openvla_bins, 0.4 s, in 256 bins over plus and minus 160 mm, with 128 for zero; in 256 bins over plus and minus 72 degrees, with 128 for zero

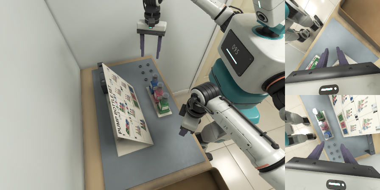R 41 -215 727, -1 66 75, -97 -17 15, 70. L 183 151 601, 1 59 81, -46 72 -52, 35. Base. Camera 754, -1 -59 -81

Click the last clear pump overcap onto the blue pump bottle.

106 111 131 135 129 127 139 128 128 128 128 128 128 69 128 128 128
